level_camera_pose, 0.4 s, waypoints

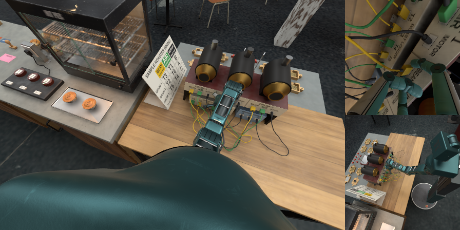R 287 701 494, 21 76 61, 27 -65 71, 43, tips 0 30 106, 26 15 152, -25 15 152. Base. Head 19 60. Camera 852, 0 87 50, 100 0 0
R572675373521576561527435571043t500500500i500500500m500500500 B500500500 E500500

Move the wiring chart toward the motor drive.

R569669371523575562529434569043t500500499
